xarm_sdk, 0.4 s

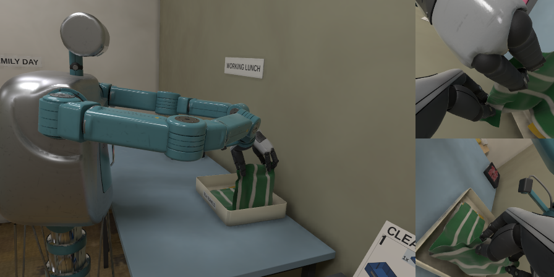R 586 -58 177, 25 0 -97, 2 100 0, 0, tips 13 38 124, 19 51 125, 1 50 127. L 692 -39 186, 42 15 -90, -34 94 0, 0, tips 15 -36 126, 20 -52 126, 4 -50 125. Base. Camera 223 -1057 551, 22 94 -24, 97 -22 5
right.set_servo_cartesian([585.7, -58.0, 177.2, 179.9, 14.7, 179.0])
right.set_gripper_position(0)
right.move_thumb(13.1, 37.6, 124.3)
right.move_index(19.3, 51.3, 125.0)
right.move_middle(1.3, 50.3, 126.7)
left.set_servo_cartesian([692.1, -39.2, 185.7, -179.9, 26.4, -160.2])
left.set_gripper_position(0)
left.move_thumb(15.3, -36.0, 125.6)
left.move_index(20.4, -51.9, 126.0)
left.move_middle(3.7, -49.8, 125.5)
base.move(0.0, 0.0, 0.0)

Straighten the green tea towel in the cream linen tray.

right.set_servo_cartesian([581.1, -32.9, 163.9, 179.8, 14.2, 179.0])
right.move_thumb(18.3, 64.2, 112.8)
right.move_index(19.6, 36.2, 118.0)
right.move_middle(4.6, 38.3, 120.1)
left.set_servo_cartesian([688.1, -13.5, 171.0, -180.2, 24.6, -160.2])
left.move_thumb(18.8, -67.9, 111.7)
left.move_index(19.2, -30.8, 116.1)
left.move_middle(4.8, -40.0, 120.1)
base.move(-0.1, 0.0, 0.0)
